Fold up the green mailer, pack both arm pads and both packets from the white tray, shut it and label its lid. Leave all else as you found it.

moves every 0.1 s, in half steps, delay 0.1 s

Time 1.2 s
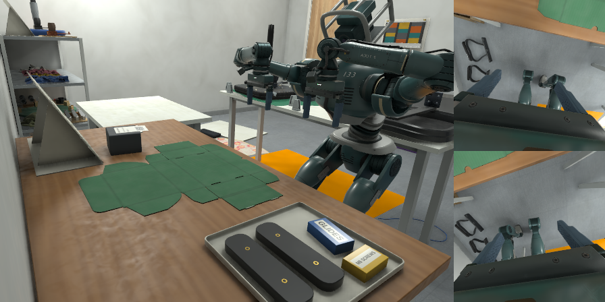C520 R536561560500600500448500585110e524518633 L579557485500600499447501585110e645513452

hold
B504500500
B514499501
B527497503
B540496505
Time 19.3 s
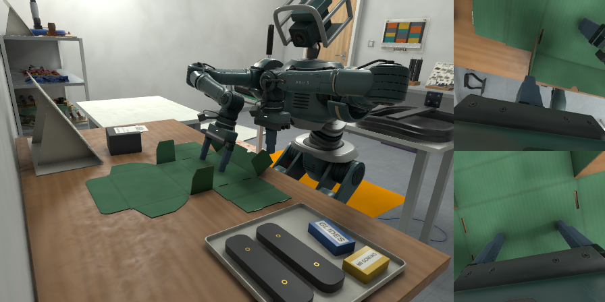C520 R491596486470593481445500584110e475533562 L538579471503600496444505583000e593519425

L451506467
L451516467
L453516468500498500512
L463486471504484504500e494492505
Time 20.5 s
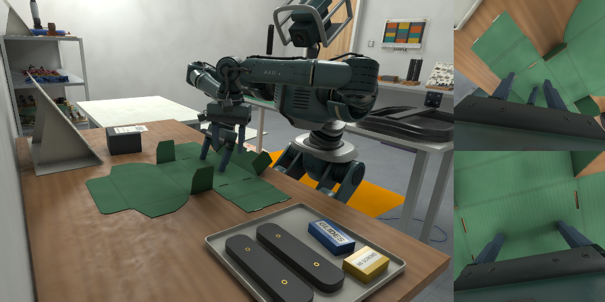C520 R491596486470593481445500584110e475531562 L505570447500600500403500523059e577517431

L451514474498432500517
L453516474498432500500e460500524
L456520476500434500509
L464534481500448500500
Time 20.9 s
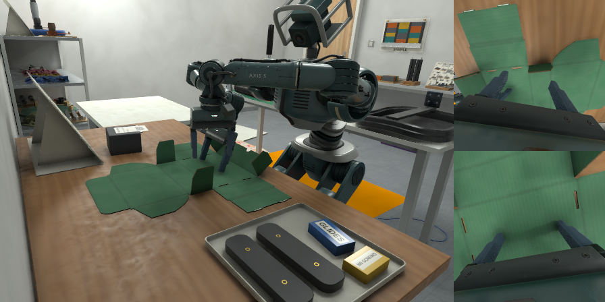C520 R491596486470593481445500584110e475531562 L495572441500600500404500471085e569518436

L475556488500464500500
L487570493500482500500
L496572496
L504548502500500500500
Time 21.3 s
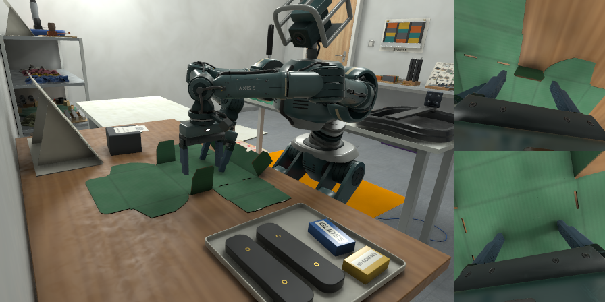C520 R491596486470593481445500584110e475531562 L489583439500600500417500444089e563524438

L511520505
L513506507
L513504509
L513494509
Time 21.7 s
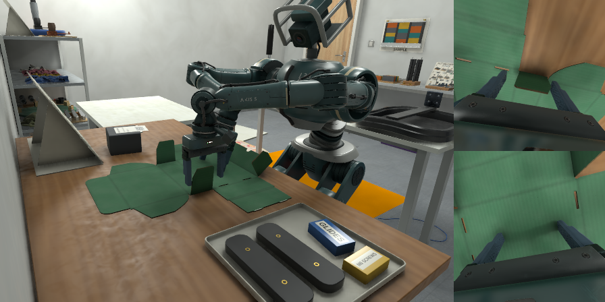C520 R491596486470593481445500584110e475531562 L491589440500600500417500444089e565526437

L515482511e516480495
L519478514
L521478514
L526478516
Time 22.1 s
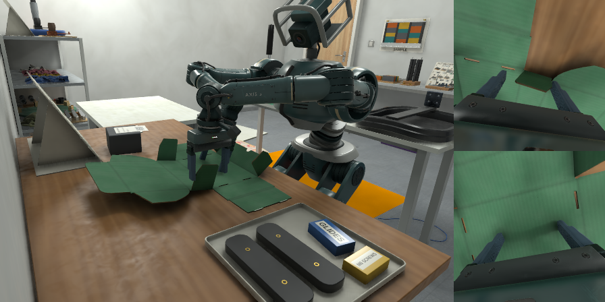C520 R491596486470593481445500584110e475532562 L494585442499600499417499444091e568523435

R500530502 L528480517
L528482519
L530484521
L536488521502508496500
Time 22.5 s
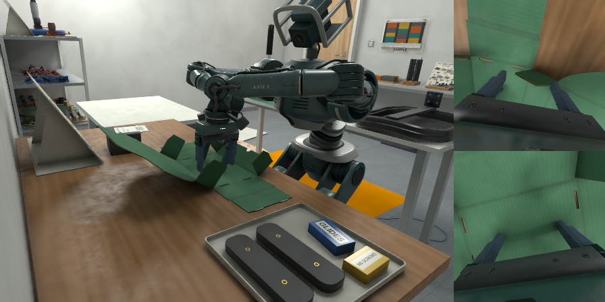C520 R492596486470593481445500583110e475532562 L499580445499600499417499444091e573520433

L540494518502516496500
L542500516504526496500
L544504514504532496500e529496487
L543508512503536494500
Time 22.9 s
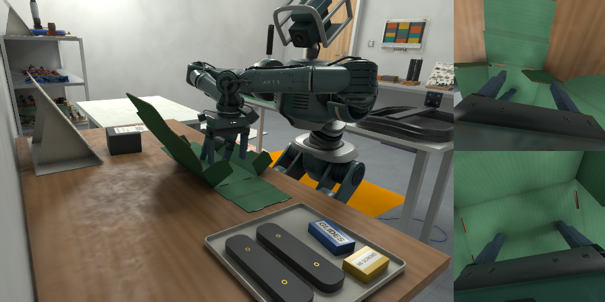C520 R492596486470593481445500583110e475532562 L507578449499600500412499453090e579518430

L541512510503534494500
L535518511504526496500
L529520511504518496500
L515520507
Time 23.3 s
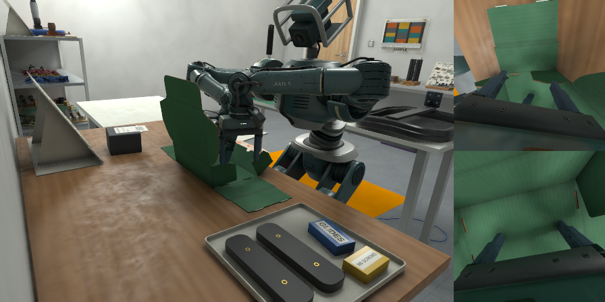C520 R492596486470593481445500583110e475531562 L515579452501600501403501475090e585519428

L502518500502504496500
L498516498
L498516498
hold
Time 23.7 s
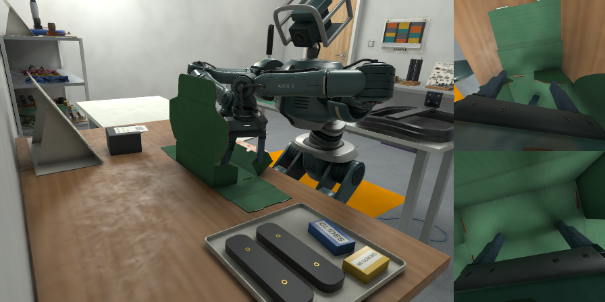C520 R492596486470593480445500583110e475531562 L517580452501600501402501479089e586519427

hold
R505492510503500494484
R512456519505500489460
R521426528505500489460
R534426543509500487460
